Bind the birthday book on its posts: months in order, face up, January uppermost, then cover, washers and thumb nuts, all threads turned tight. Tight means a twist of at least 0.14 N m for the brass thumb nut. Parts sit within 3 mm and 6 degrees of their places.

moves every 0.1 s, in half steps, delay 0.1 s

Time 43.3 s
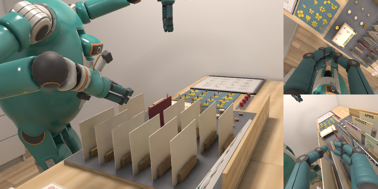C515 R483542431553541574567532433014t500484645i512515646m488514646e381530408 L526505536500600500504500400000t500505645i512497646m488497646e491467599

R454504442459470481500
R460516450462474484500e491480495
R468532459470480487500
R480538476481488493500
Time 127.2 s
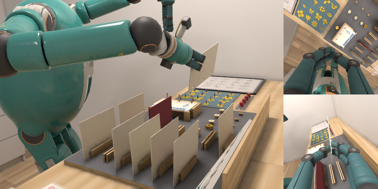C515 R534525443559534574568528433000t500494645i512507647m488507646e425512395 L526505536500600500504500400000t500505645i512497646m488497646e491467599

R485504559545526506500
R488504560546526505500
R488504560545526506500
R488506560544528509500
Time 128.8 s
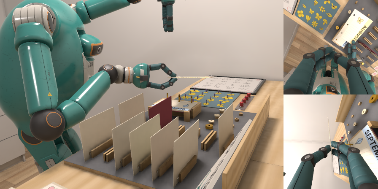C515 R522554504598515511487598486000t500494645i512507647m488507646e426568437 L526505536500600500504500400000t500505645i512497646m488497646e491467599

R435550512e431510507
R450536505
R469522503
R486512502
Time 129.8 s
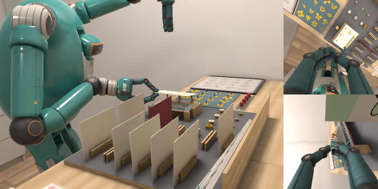C515 R509565506598517509484598488000t500494645i512507647m488508646e414570438 L526505536500600500504500400000t500505645i512497646m488497646e491467599

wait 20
R502504499501500497500
R503508497501502497500
R503508497496502500500
R503506501491500504500
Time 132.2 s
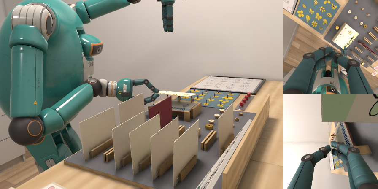C515 R509566506598516508485598488000t500494645i512507647m488508646e413570438 L526505536500600500504500400000t500505645i512497646m488497646e491467599

R501504502488500508500
R501502502488500508500
hold
R500500500496500502500
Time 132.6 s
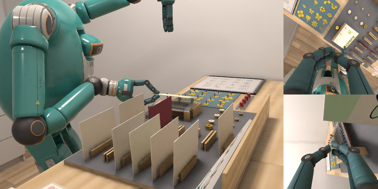C515 R510567506598521507481596481000t500494645i512507647m488508646e415570439 L526505536500600500504500400000t500505645i512497646m488497646e491467599

hold
hold
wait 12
Ri500486493m500491496
hold
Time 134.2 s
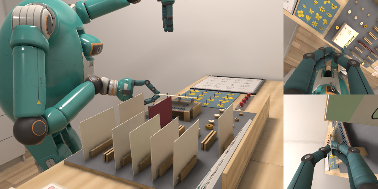C515 R510567506597521507480596479000t500494645i512507647m488508646e416570439 L526505536500600500504500400000t500505645i512497646m488497646e491467599

hold
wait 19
Rt500511495i500489495m500493498
Rt500504498i500496498m500497499
Rt500499500i500501500m500501500
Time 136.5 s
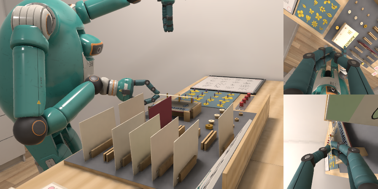C515 R510567506597521507480596479000t500494645i512506647m488508646e416570439 L526505536500600500504500400000t500505645i512497646m488497646e491467599

Rt500498500i500502500m500502500
Rt500497500i500503500m500503500
Rt500496500i500504500m500504500
Rt500493500i500506500m500505500
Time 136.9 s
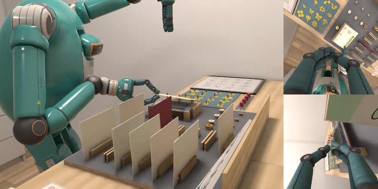C515 R510567506597521507480596479002t500491646i512509647m488510647e416570439 L526505536500600500504500400000t500505645i512497646m488497646e491467599

Rt500495500
Ri500503500
hold
hold
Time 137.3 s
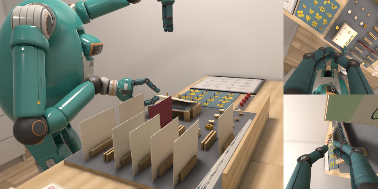C515 R510567506597521507480596479012t500485646i512514647m488514647e416570439 L526505536500600500504500400000t500505645i512497646m488497646e491467599

R486498504
R470496507
R465494509
R469494510t500499500
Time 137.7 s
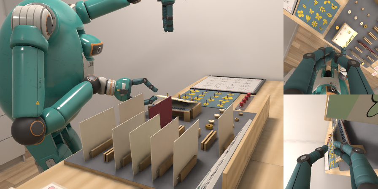C515 R505566507597522507480596479013t500485646i512515647m488515647e412570440 L526505536500600500504500400000t500505645i512497646m488497646e491467599

R492490501
R519484494
R548472485
R566464481e570494490
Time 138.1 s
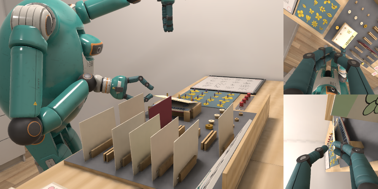C515 R505564507597521507480596479014t500484646i512515647m488515647e412570440 L526505536500600500504500400000t500505645i512497646m488497646e491467599

R579456482e585488490
R586450481499498498500
R576440468491490491500
R557434450484482483500
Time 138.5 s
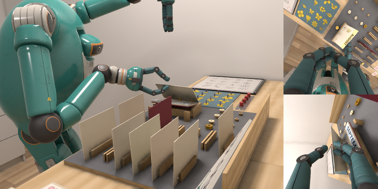C515 R521554503598521507481596479014t500484646i512515647m488515647e429568438 L526505536500600500504500400000t500505645i512497646m488497646e491467599

R537434435477474478500
R521440425471468476500
R505456414468468477500
R493470407465468481500e439354389
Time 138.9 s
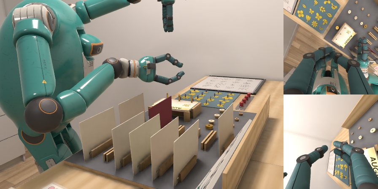C515 R531540490597508523501592461014t500484646i512515647m488515647e434549415 L526505536500600500504500400000t500505645i512497646m488497646e491467599

R483486404463466486500e430348413
R476496403462466489500e418380445
R472506405461466491500
R471514401457468493500
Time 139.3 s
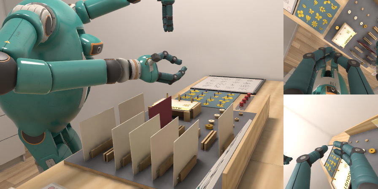C515 R527535469589506545524577441014t500484646i512515647m488515647e418519396 L526505536500600500504500400000t500505645i512497646m488497646e491467599

R471512397457468493500
R470512395459468492500e452530515
R469510398459468492500
R469508402459468492500
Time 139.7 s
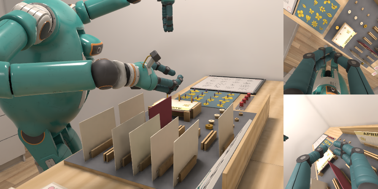C515 R521538447577519561544554428014t500484646i512515647m488515647e402522398 L525505536500600500504500400000t500505645i512497646m488497646e491467599

R471510401460468494500
R471508401460466494500
R471508401459466492500
R472508403459468492500e533462485
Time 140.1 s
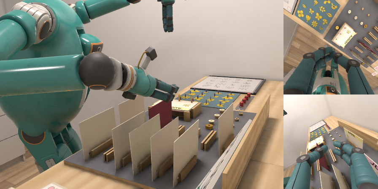C515 R513540424562536569564528428014t500484646i512515647m488515647e403521397 L526505536500600500504500400000t500505645i512497646m488497646e491467599

R472508403457468493500
R473510407460468494500
R478522422467472495500
R486538445474480496500
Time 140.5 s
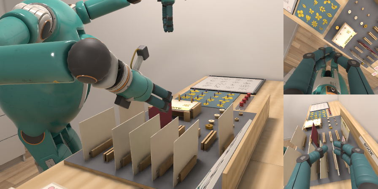C515 R506543403549554569580503440014t500484646i512515647m488515647e410514395 L526505536500600500504500400000t500505645i512497646m488497646e491467599

R493540470486490498500
R499534492496496500500
R500522500
hold
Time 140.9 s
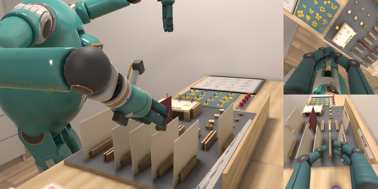C515 R504551395543561566586496448014t500484646i512515647m488515647e414514395 L526505536500600500504500400000t500505645i512497646m488497646e491467599

hold
hold
hold
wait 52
R502512499
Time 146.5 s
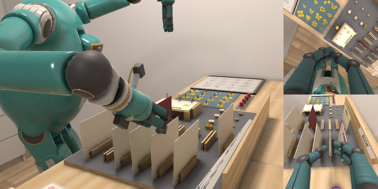C515 R504552395543561566586496448014t500484646i512515647m488515647e415515395 L526505536500600500504500400000t500505645i512497646m488497646e491467599

R504524498501500502500
R504530498502500504500
R504530498502500504500
R502528499
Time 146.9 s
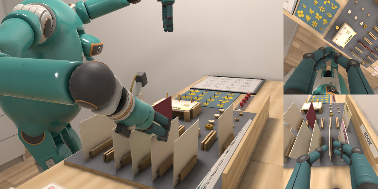C515 R504557395542562567586498448014t500484646i512515647m488515647e416517395 L526505536500600500504500400000t500505645i512497646m488497646e491467599

R500522500t500505500i500495500m500495500
R500512500t500506500i500494500m500494500
Rt500506500i500494500
Rt500506500i500494500m500494500
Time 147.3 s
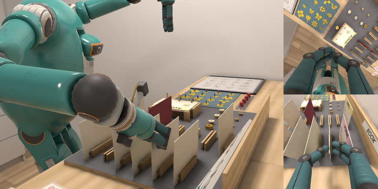C515 R504561395542562567586498448005t500488646i512511647m488511647e418519396 L526505536500600500504500400000t500505645i512497646m488497646e491467599

R500498500t500506500i500494500m500494500
R500484500t500503499i500497499m500497499
R500466500t500508496i500493497m500495497e497476493
R500446500t500513493i500490494m500491495e496466491
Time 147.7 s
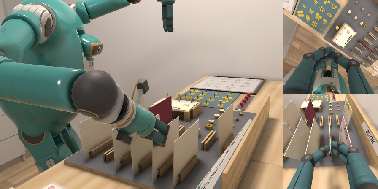C515 R505559395542562567586498448000t500492646i512507648m488507647e417519396 L526505536500600500504500400000t500505645i512497646m488497646e491467599

R500430500t500513492i500489494m500491495e494462492
R500412500t500514493i500488495m500490496e496456491
R501404502503500501500e499450492
R506404513505504502500t500513494i500489495e499460494
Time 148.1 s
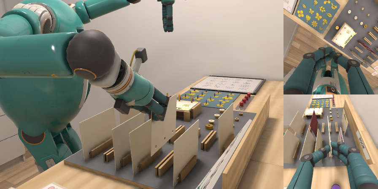C515 R504542395542562567586498448000t500493645i512506647m488507646e416510394 L526506536500600500504500400000t500505645i512497646m488497646e491467599

R510412526512508503500e492470497
R514446555527516506500
R523480580537524510500
R527496589544526509500
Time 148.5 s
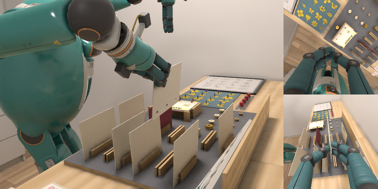C515 R507527404546554571580509441000t500493645i512506647m488507646e414504393 L526506536500600500504500400000t500505645i512497646m488497646e492468599

R527506593544526509500
R525512594544528509500e467544510
R525512594544528511500e470540511
R525510594544528511500
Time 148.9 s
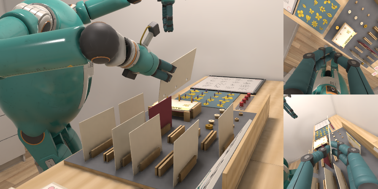C515 R514527424558533575566536433000t500493645i512506647m488507646e408514395 L526505536500600500504500400000t500505645i512497646m488497646e492467599

R528514595544528511500e482560519
R528512595544528509500e489560520
R528508595544528509500
R526510596544526509500
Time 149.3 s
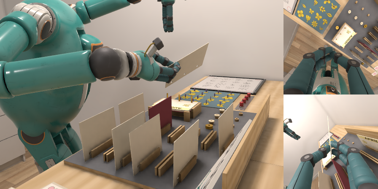C515 R520529445571514569548562438000t500493645i512506647m488507646e404524398 L526506536500600500504500400000t500505645i512497646m488497646e491467599

R527510598544526509500
R526512596543528512500
R522514598541530512500
R518520597539532513500e579508504
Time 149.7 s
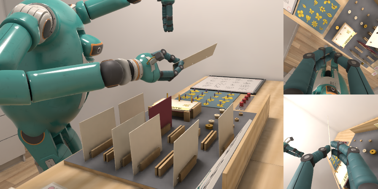C515 R526531466583499555531584455000t500493645i512506647m488507646e409529400 L526505536500600500504500400000t500505645i512497646m488497646e491467599

R514530595536534517500e587544527
R509542593531536521500
R501554594527536525500
R493562591523536527500
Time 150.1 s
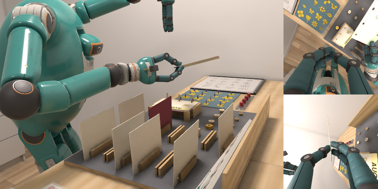C515 R529540489596501528506597476000t500493645i512506647m488507646e431545411 L526506536500600500504500400000t500505645i512497646m488497646e491467599

R482568587519536527500
R461570570514528522500e479604624
R444566547508518514500
R436558524505508506500
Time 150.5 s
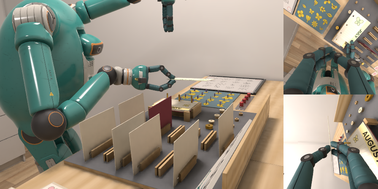C515 R523554504598514510487598487000t500493645i512506647m488507646e432564432 L526506536500600500504500400000t500505645i512497646m488497646e491467599

R437548511
R450536505
R467524504
R486512502
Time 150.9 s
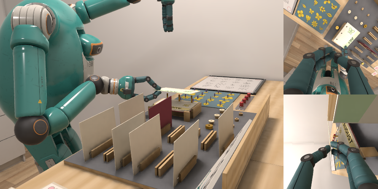C515 R510563506598515508486598489000t500493645i512506647m488507646e418569438 L526505536500600500504500400000t500505645i512497646m488497646e491467599

hold
hold
hold
hold
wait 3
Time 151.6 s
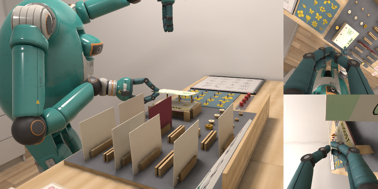C515 R509564506598516508485598488000t500493645i512506647m488507646e415569438 L526505536500600500504500400000t500505645i512497646m488497646e491467599

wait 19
R498506496498500501500
R497510493496498502500
R499510494493498503500
R502506499489500505500
R501504502487500506500
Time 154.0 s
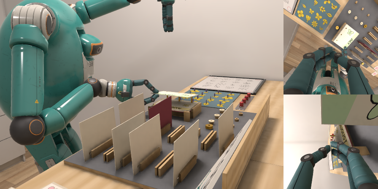C515 R509566505598518508484597484000t500493645i512506647m488507646e416569436 L526505536500600500504500400000t500505645i512497646m488497646e491467599

R501502502488500508500
hold
R500500500496500502500
hold
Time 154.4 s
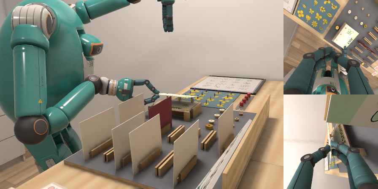C515 R509567506597522507480595478000t500493645i512506647m488506646e418569437 L526505536500600500504500400000t500505645i512497646m488497646e491467599

hold
hold
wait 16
R498496501505500498500
R498492501510500493500
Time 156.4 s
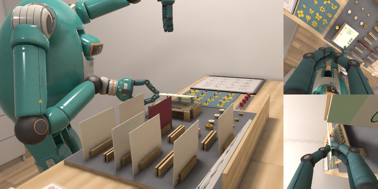C515 R509566506597521507481596479000t500493645i512506647m488506646e417569437 L526505536500600500504500400000t500505645i512497646m488497646e491467599

R498490501512500492500
R498492501512500492500
hold
R500498500502500499500
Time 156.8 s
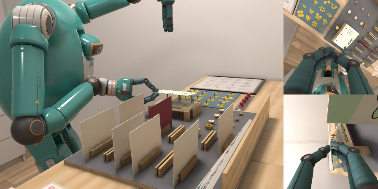C515 R509565506598516509485598486000t500493645i512506647m488506646e415569437 L526505536500600500504500400000t500505645i512497646m488497646e491467599

R500500500
hold
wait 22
R502506499498500501500
R503512497495500504500
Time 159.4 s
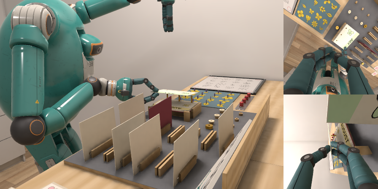C515 R509565506598516509485598486000t500493645i512506647m488506646e415569437 L526505536500600500504500400000t500505645i512497646m488497646e491467599

R502510499488500508500
R501504502483500510500
R501502502488500508500
hold
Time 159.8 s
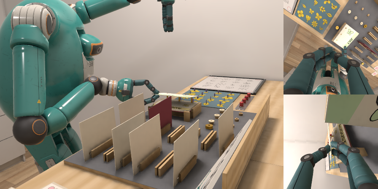C515 R509566506597522507480596478000t500493645i512506647m488506646e417569437 L526505536500600500504500400000t500505645i512497646m488497646e491467599

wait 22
Ri500488494
hold
hold
hold
hold
hold
hold
hold
hold
hold
hold
hold
hold
Rt500507497i500493497m500494498
Rt500501500i500499500m500499500
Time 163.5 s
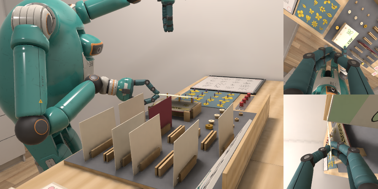C515 R509567506597523507479595477000t500493645i512506646m488506646e418569437 L526505536500600500504500400000t500505645i512497646m488497646e491467599

Rt500499500i500501500m500501500
Rt500498500i500503500m500503500
Rt500497499i500503499m500504499
Rt500494499i500506499m500506499
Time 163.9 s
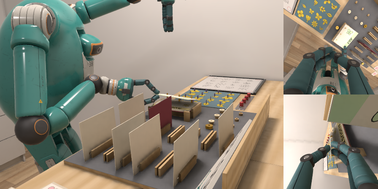C515 R509567506597523507479595477000t500491646i512508647m488508647e418569437 L526505536500600500504500400000t500505645i512497646m488497646e491467599

Rm500505500
Rt500496500i500504500
hold
hold
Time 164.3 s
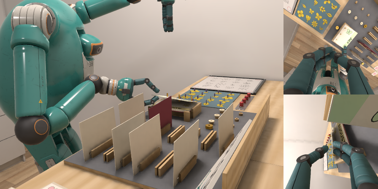C515 R509567506597523507479595477011t500485645i512514646m488513646e418569437 L526505536500600500504500400000t500505645i512497646m488497646e491467599

R493498503m500501500
R479496507e493500499
R469496510e486502502
R467496509
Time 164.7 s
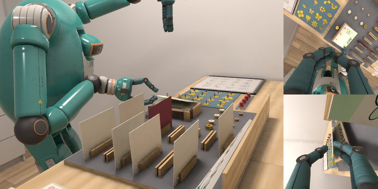C515 R507566507597523507479595477013t500485645i512514646m488514646e417569438 L526505536500600500504500400000t500505645i512497646m488497646e491467599

R480494505t500499500i500501500
R508486499
R535478491
R558466483
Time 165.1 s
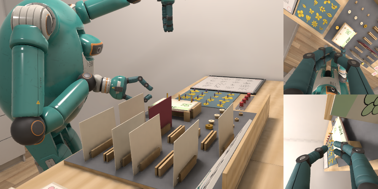C515 R505564507597523507479595477014t500484645i512515646m488515646e418569438 L525505536500600500504500400000t500505645i512497646m488497646e491467599

R572458480
R582452483499498498500
R578446474498492495500
R560438453498480486500e543436415
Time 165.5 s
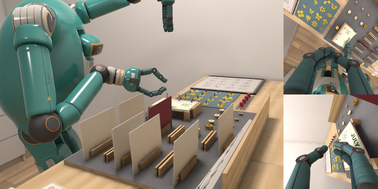C515 R521554503597522508480595476014t500484645i512515646m488515646e433565434 L526505536500600500504500400000t500505645i512497646m488497646e491467599

R538434433496470477500e500404375
R517440416490464474500
R501454405484460474500e433362372
R491474399473460479500e428352394
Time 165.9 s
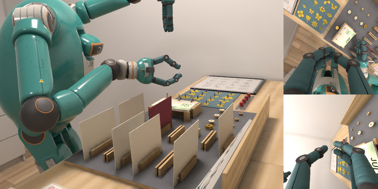C515 R529541490596509526500596470014t500484645i512515646m488515646e431548413 L526505536500600500504500400000t500505645i512497646m488497646e491467599

R490486399466462483500e426382433
R488498400460466485500
R487508398457468488500
R487508394457470488500
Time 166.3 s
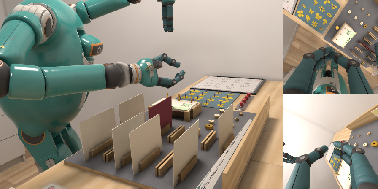C515 R526537468586506551523584451014t500484645i512515646m488515646e414524398 L526506536500600500504500400000t500505645i512497646m488497646e491467599

R487508394457470487500
R488508396459470488500
R487506398459470488500e508496499
R487506398457470488500
